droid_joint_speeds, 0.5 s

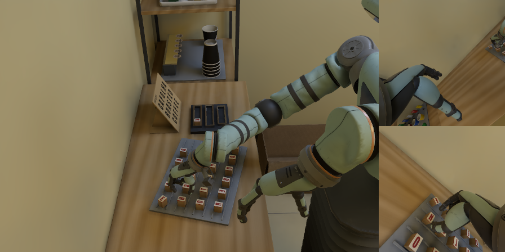R joints 59 12 -41 81 46 -114 102, 580 -18 70, 0 0 -100, 97 -24 0, 20, tips 12 17 105, 13 62 105, 6 36 62. L joints 14 111 29 122 130 -94 73, 392 326 391, 0 0 -100, -100 0 0, 81, tips 13 10 103, 18 -89 104, 3 -89 105. Torso joints 238. Base. Camera 491 738 903, 6 -78 -62, -100 -3 -6

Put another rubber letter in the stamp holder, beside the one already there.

[-0.01, 0.00, -0.04, -0.05, -0.05, 0.09, -0.01, 0.76, 0.000, 0.000, 0.000, 0.000, 0.000, 0.000, 0.000, 0.000, 0.000, 0.00, 0.00, 0.00, 0.00, 0.00, 0.00, 0.00, 0.00, 0.000, 0.000, 0.000, 0.000, 0.000, 0.000, 0.000, 0.000, 0.000, 0.000, 0.000, 0.000, 0.000]
